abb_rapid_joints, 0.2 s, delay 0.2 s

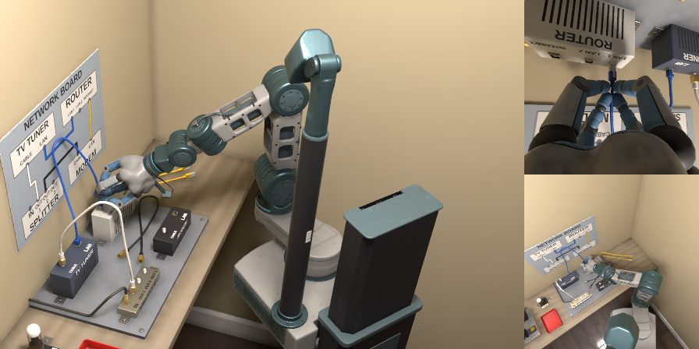R joints -6 -67 -6 135 15 1 -36, 437 416 156, 46 64 -62, -36 77 52, 11, tips 0 -16 158, 16 0 157, 0 14 157, -11 0 156. Torso joints 552. Base. Camera -910 912 1312, 64 -47 -61, -55 -83 7
MoveAbsJ [-5.8,-67.4,-6.4,135.3,15.1,0.8,-36.3], vmax, fine, tool0;
g_MoveTo 11.0;
Set_thumb [0.0,-16.1,157.8];
Set_index [16.1,0.0,157.5];
Set_middle [0.0,13.8,157.1];
Set_ring [-11.3,0.0,156.0];
Set_torso [551.7];
Set_base [0.0,0.0,0.0];

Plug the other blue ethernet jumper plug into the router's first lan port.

MoveAbsJ [-5.7,-67.2,-5.9,135.5,14.9,0.1,-36.3], vmax, fine, tool0;
g_MoveTo 0.0;
Set_index [16.0,0.0,157.5];
Set_middle [0.0,2.0,151.7];
Set_ring [1.7,0.0,148.0];
Set_base [-0.1,0.0,0.0];
